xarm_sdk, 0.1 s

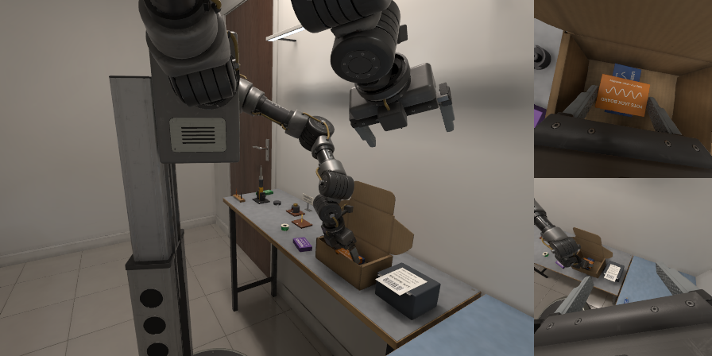R 418 -338 495, 65 50 -57, 73 -61 30, 110. L 490 30 44, 44 17 -88, 34 -94 -1, 85. Base. Camera 129 -795 543, 10 96 -26, 99 -10 1
right.set_servo_cartesian([417.7, -337.8, 494.6, 152.7, -49.9, 71.8])
right.set_gripper_position(850)
left.set_servo_cartesian([490.1, 30.2, 43.8, -179.6, -28.0, 20.0])
left.set_gripper_position(660)
base.move(0.0, 0.0, 0.0)

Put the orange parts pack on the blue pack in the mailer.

right.set_servo_cartesian([417.6, -337.7, 494.8, 152.7, -49.9, 71.8])
left.set_servo_cartesian([489.9, 29.9, 41.0, -179.9, -28.1, 20.0])
left.set_gripper_position(741)
